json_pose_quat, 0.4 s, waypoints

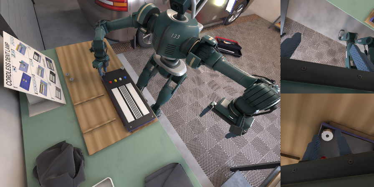R 443 -202 892, 0 0 -100, -95 -32 0, 36. L 352 479 1101, 0 0 -100, 0 -100 0, 110. Base. Camera 748 365 1564, -47 -34 -82, -71 69 12
{"right": {"position": [0.443, -0.202, 0.892], "rotation": [0.001, -0.811, 0.585, 0.000], "gripper": 0.036}, "left": {"position": [0.352, 0.479, 1.101], "rotation": [0.000, -1.000, 0.000, -0.001], "gripper": 0.110}, "base": [0.000, 0.000, 0.000]}

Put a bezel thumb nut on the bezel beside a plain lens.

{"right": {"position": [0.442, -0.202, 0.920], "rotation": [0.001, -0.812, 0.583, 0.000]}, "left": {"position": [0.352, 0.480, 1.101], "rotation": [-0.001, -1.000, -0.001, 0.000]}}
